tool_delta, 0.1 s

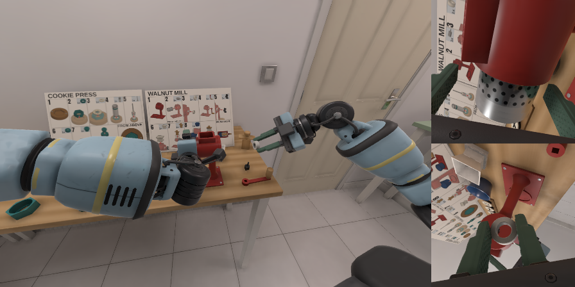R 147 270 400, -78 59 21, 20 55 -81, 29. L -93 281 399, -19 26 95, 4 97 -26, 99. Base. Camera 434, 0 55 83, 100 0 0

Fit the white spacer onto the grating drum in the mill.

R505498533498499500471 L494500498505529500500 B500500500
